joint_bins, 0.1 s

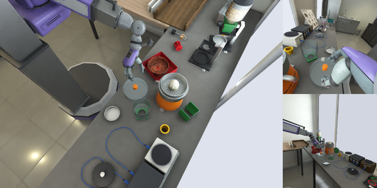R joints 74 72 84 -46 -77 143, 64 -588 139, -11 -44 -89, -97 25 0, 58, tips 15 11 122, 24 83 123, 6 84 123, -9 31 78, -18 32 70. Torso joints 673. Base. Camera -296 -878 849, 35 26 -90, 56 -83 -2

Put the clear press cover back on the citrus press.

132 125 131 127 133 128 120 128 131 128 128 128 128 128 125 128 128 128 128 128 128 128 128 128 128 128
